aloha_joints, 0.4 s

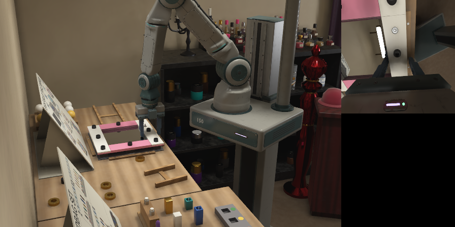R joints 31 35 -14 138 45 11 28, 294 -228 39, 0 0 -100, -90 44 0, 60. Torso joints 558. Base. Camera 1373 959 760, -66 -65 -37, -70 71 0
[0.545, 0.603, -0.250, 2.416, 0.792, 0.199, 0.493, 0.55, 0.558, 0.000, 0.000, 0.000]

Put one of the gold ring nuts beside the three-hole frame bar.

[0.486, 0.569, -0.312, 2.420, 0.760, 0.242, 0.524, 0.54, 0.558, 0.000, 0.000, 0.000]
